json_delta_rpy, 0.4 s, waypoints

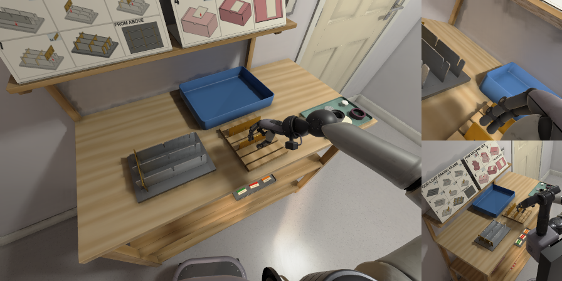R 475 -179 106, -7 35 -93, 83 54 14, 21, tips 12 23 104, 20 56 105, 5 56 105, -8 34 56. Base. Head -4 53. Camera 125 -7 588, 60 -4 -80, -7 -100 0

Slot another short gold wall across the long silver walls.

{"arm": {"position": {"x": 45.0, "y": -10.9, "z": -19.0}, "rotation": {"roll": 0.1, "pitch": 0.3, "yaw": -9.6}, "thumb": {"thumb_x": 0.2, "thumb_y": 0.2, "thumb_z": 0.0}, "index": {"index_x": 0.0, "index_y": -1.2, "index_z": 0.0}, "middle": {"middle_x": 0.0, "middle_y": 0.1, "middle_z": 0.0}, "ring": {"ring_x": 0.0, "ring_y": 0.1, "ring_z": -0.5}}, "base": {"forward": 0.1, "left": 0.0, "turn_left": 0.0}}
